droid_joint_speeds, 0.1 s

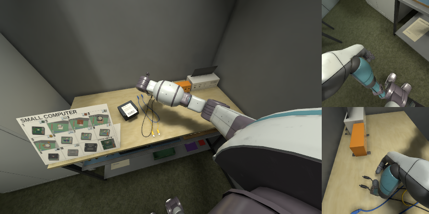R joints 56 36 -47 92 23 -108 172, 753 -338 862, 56 -4 -82, -56 -75 -35, 13, tips 24 35 133, 26 81 135, 8 54 93. L joints -36 14 -1 132 -1 -75 77, 138 238 651, -18 -44 -88, -40 -79 47, 119, tips 21 14 152, 30 -130 154, 6 -130 154. Torso joints 524. Base. Head -31 49. Camera 149 -40 1495, 56 -33 -76, -51 -86 0

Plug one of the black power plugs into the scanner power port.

[0.25, -0.24, -0.35, -0.62, -0.28, -0.18, -0.26, 0.91, 0.000, 0.000, 0.000, 0.000, 0.000, 0.000, 0.000, 0.000, 0.000, 0.02, 0.01, 0.00, -0.01, 0.02, -0.02, -0.01, 0.00, 0.000, 0.000, 0.000, 0.000, 0.000, 0.000, 0.000, 0.000, 0.000, 0.000, 0.000, 0.000, 0.00, 0.00, 0.00]
